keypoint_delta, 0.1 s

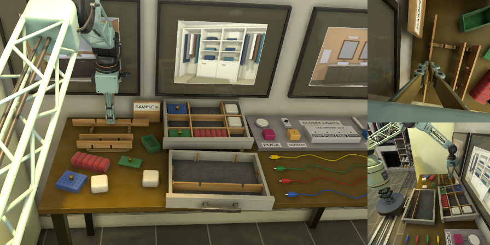R -242 824 1142, -1 100 5, 9 5 -99, 4. Camera 1633, 4 58 81, 100 -7 0

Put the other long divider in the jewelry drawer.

R500486500500501496500500504
